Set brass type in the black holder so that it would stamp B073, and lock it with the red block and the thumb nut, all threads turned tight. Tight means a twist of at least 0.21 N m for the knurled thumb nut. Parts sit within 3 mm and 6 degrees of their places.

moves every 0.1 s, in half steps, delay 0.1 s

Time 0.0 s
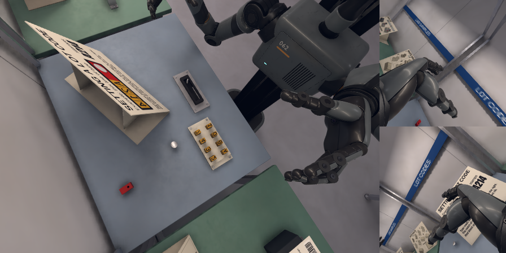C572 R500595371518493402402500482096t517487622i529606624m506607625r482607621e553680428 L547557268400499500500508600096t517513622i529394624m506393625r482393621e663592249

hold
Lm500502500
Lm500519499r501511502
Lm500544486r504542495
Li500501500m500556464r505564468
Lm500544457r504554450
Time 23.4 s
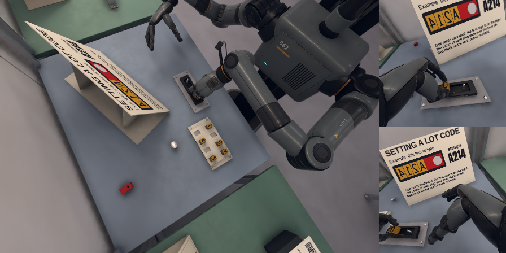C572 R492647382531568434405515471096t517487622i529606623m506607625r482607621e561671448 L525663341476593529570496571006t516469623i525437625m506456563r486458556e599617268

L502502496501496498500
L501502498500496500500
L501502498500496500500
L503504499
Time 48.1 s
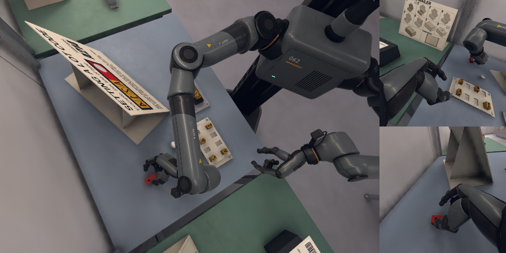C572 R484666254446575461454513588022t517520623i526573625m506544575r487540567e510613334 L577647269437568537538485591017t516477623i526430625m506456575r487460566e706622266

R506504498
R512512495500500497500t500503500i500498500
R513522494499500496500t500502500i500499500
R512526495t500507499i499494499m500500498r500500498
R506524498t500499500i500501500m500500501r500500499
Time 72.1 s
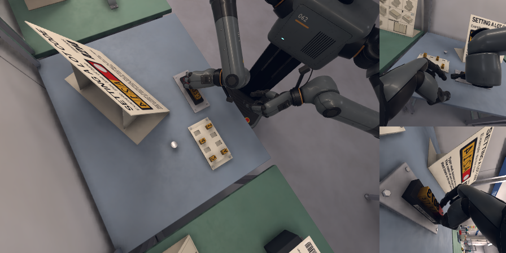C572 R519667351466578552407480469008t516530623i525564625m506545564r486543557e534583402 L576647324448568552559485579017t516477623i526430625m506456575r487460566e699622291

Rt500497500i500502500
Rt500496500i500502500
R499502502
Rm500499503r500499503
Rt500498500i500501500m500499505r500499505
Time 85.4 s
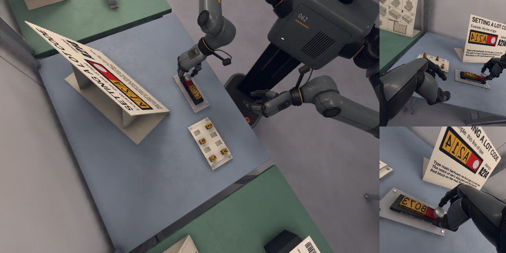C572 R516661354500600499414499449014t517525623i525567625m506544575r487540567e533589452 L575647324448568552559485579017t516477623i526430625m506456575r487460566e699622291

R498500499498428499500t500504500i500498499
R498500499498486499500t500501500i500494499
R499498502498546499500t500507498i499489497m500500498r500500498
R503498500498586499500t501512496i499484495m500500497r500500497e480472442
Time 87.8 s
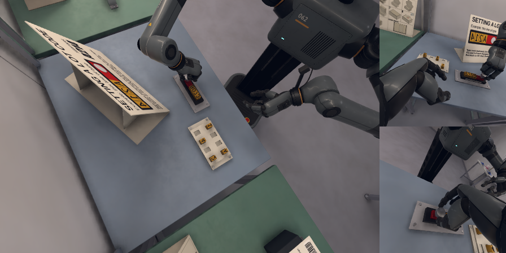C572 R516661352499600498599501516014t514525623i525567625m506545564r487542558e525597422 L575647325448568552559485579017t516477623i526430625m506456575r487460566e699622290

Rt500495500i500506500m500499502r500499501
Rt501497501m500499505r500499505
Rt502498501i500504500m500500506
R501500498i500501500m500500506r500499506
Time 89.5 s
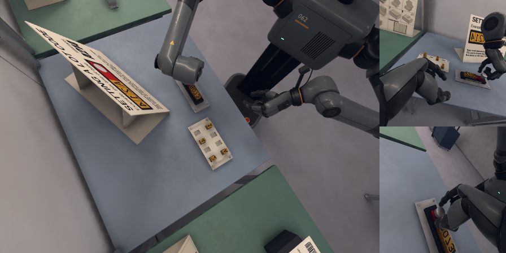C572 R517661352500600498519502598020t516521624i526571625m506544575r487540566e528592409 L575647324448568552559485579017t516477623i526430625m506456575r487460566e699622291

R499498504502388501500
R499498504500388503500
R498498503500386503500
R498498503502386501500
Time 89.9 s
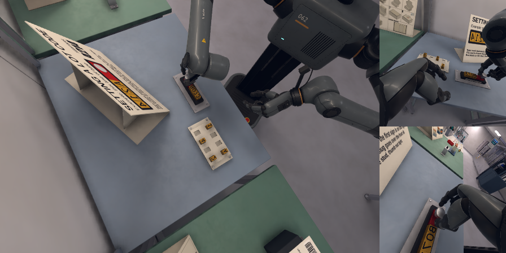C572 R517661353500600497449502586020t516521624i526571625m506544575r487540566e529587413 L576647324448568552559485579017t516477623i526430625m506456575r487460566e699622291

R498500503503388502500e503482578
R498500503502388501500t501504500i500496500
R499500502502388501500t500507500i499494500
R497500500500392500500i499494500
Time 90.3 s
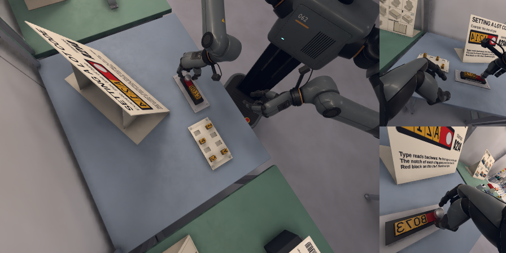C572 R517661353500600499400500508016t517524624i525568625m506544575r487540566e530584435 L576647324448568552559485579017t516477623i526430625m506456575r487460566e699622291

R497500500500406500500t500502499i500498499
R497500500500430500500t501505498i500495498
R500500500498486499500t501511497i499489497m500500497r500500497
R500500500498544499500t502516496i499485495e492484460
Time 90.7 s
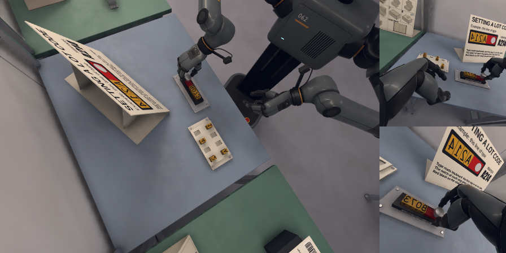C572 R516661354500600498407499463012t517526623i525566625m506544574r487540566e532588449 L575647325448568552559485579017t516477623i526430625m506456575r487460566e699622291

R501500498498586499500t501515496m500500497r500500497
R503498500498606499500t502515496i499485495m500500497r500500497
R503498500499612502500i499486496m500500497r500500497e490486390
R501498498500614500500t505515497m500500497
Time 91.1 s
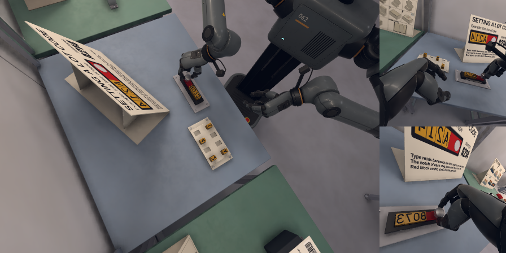C572 R517661354500600497403501522011t514527623i525564624m506544570r487540562e530584435 L576647324448568552559485579017t516477623i526430625m506456575r487460566e699622291

R502498497500614500500m500500497r500500497
R502498497500614500500e502514422
R501498496498614499500t506516496m500500497r500501497
R499498494498614499500
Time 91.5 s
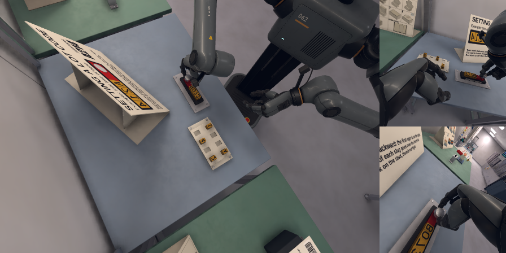C572 R517661353500600498461502592011t514527623i525564625m506544567r487540559e529587413 L576647324448568552559485579017t516477623i526430625m506456575r487460566e699622291

R499500494498612499500t506514496i499487495m500500497
R499500494498614499500t506513497i499488496m500501498r500501499
R496500495497614498500m500501498e491526499
R496500495497614498500t505514496i499486495r500501499
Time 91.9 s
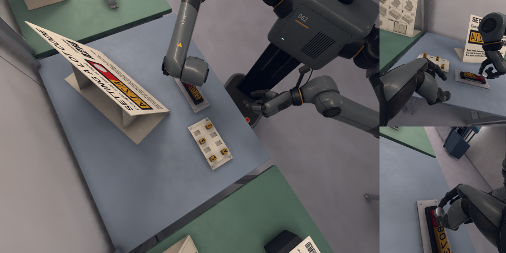C572 R518661352500600499532501595011t515527623i525565625m506545564r487542557e528592408 L576647324448568552559485579017t516477623i526430625m506456575r487460566e699622291

R495500497497614500500i499485495r500501499
R494502498497612500500t504511497i499488496
R496500499497598498500t501504499i500496499
R496500499497574498500t500499500i500501500r500499501
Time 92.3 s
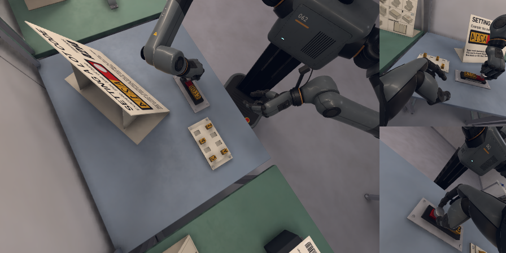C572 R517661352499600499594501535012t515527623i525565625m506545563r486543556e525597417 L576647324448568552559485579017t516477623i526430625m506456575r487460566e699622291

R497500500498516499500t500499500i500502500
R499500502498458499500t500498500i500502500e504494474
R501500498500416500500t500498500i500502500
R503498500502396501500t500496500i500504500m500499502r500500501
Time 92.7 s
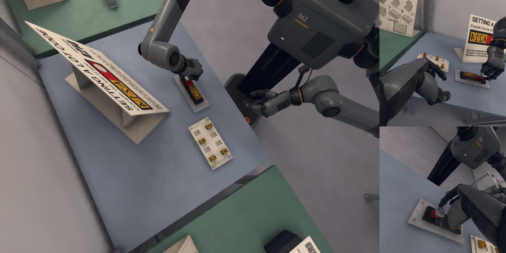C572 R517661352500600498590501544015t515525623i525568625m506545563r487542557e525597417 L575647324448568552559485579017t516477623i526430625m506456575r487460566e699622290

R502498501502390501500t501496500m500499506r500499505
R502498504502388501500r500499505e513472475
R499498504502386501500m500500506r500499506
R499498504502386501500t501500500m500500506r500500505
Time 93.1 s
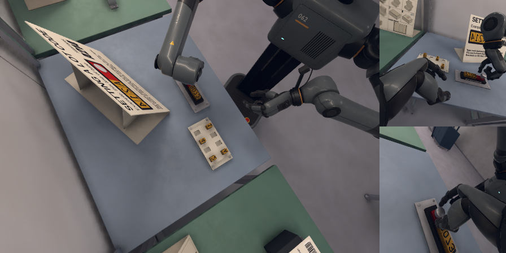C572 R517661352500600498519502598020t516521623i526571625m506544569r487541562e528591409 L575647324448568552559485579017t516477623i526430625m506456575r487460566e699622291

R500498503502388501500m500500505r500500504
R499498504502388501500
R498498503502388501500m500500502e504472550
R498498503502388501500
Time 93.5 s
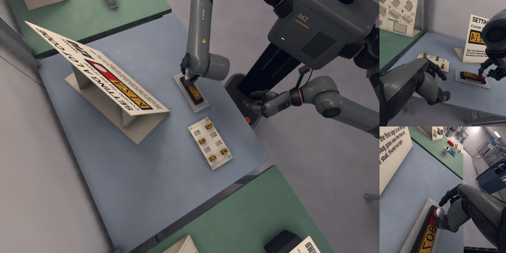C572 R517661353500600498449502586020t517522623i526571625m506544574r487541566e529587413 L575647324448568552559485579017t516477623i526430625m506456575r487460566e699622291

R498500503502388501500
R499500502500388500500t500502500i500498500
R499500502500388500500t500504500i499495500e509502605
R497500500500390500500
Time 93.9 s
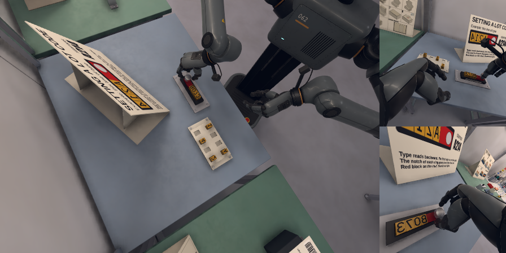C572 R516661353500600498400500509017t517523623i526570625m506544575r487541566e530584435 L575647324448568552559485579017t516477623i526430625m506456575r487460566e699622291

R499502502500404500500t500504500i499495500
R499502502500430500500t500499500i500499500
R500500500498486499500t501503500i500496499m500500499
R500500500498544499500t501509498i499490497m500500497r500500497
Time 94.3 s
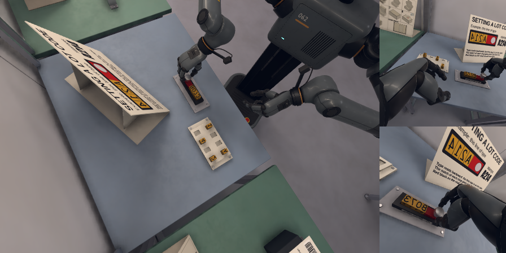C572 R516661354500600498407499463014t517525623i525567625m506544575r487541566e532588449 L575647325448568552559485579017t516477623i526430625m506456575r487460566e699622291

R501500498498584499500t501515496i499485495e486476416
R502498497498606499500m500500497
R502498497499614502500t503515497i499486496m500500497r500500497
R502498497500616500500m500500497
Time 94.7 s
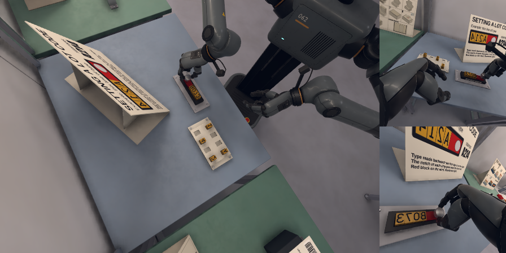C572 R517662354500600498405501532011t514527623i525564624m506544571r487541563e529584429 L576647324448568552559485579017t516477623i526430625m506456575r487460566e699622291

R502498497500614500500t506515497m500500497r500500497e499506408
R502498497500614500500m500500497r500500497
R501498496500616500500
R499498494498614499500m500500497r500501497
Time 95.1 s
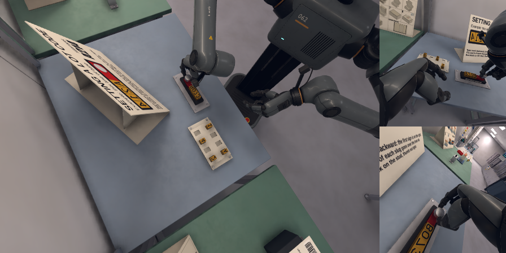C572 R518661353500600498450501587011t514527623i525564625m506544568r487541560e529586416 L576647324448568552559485579017t516477623i526430625m506456575r487460566e699622291

R499498494498614499500e501514464
R498500496497614500500t506514496i499486495m500500497
R496500495497614500500m500501498r500501499e494520495
R496500495498616499500
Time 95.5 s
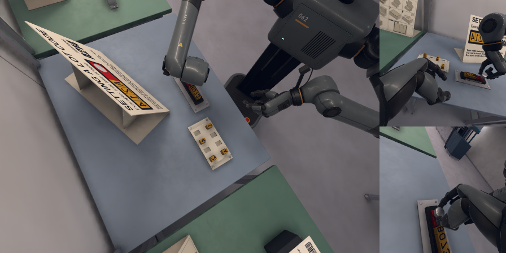C572 R518661352499600498541502591011t515527623i525565625m506544564r487542557e529591408 L576647324448568552559485579017t516477623i526430625m506456575r487460566e699622291

R495500497498616499500
R494500498497612498500t504510498i499489497
R496500499497598498500t501504499i500496499
R496500499498580499500t499500500i500501500e495500551
